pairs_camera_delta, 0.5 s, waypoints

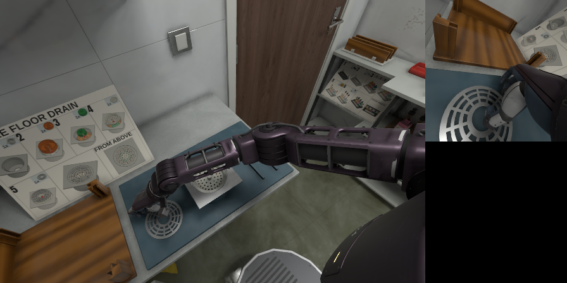R -189 230 589, 8 78 62, -100 4 8, 32, tips 13 9 92, 12 70 92, 5 37 63, -8 34 55, -18 33 50. Base. Camera 1512, -9 -63 -77

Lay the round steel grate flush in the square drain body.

position x=+2 y=+11 z=+14 rotation rx=-0.1 ry=-0.3 rz=-0.4 grip=+1 thumb thumb_x=+0 thumb_y=-1 thumb_z=+0 index index_x=+0 index_y=+0 index_z=+0 middle middle_x=+0 middle_y=+0 middle_z=+0 ring ring_x=+0 ring_y=+0 ring_z=-1 little little_x=-1 little_y=+0 little_z=+0 | base forward=+0 left=+0 turn_left=+0.0
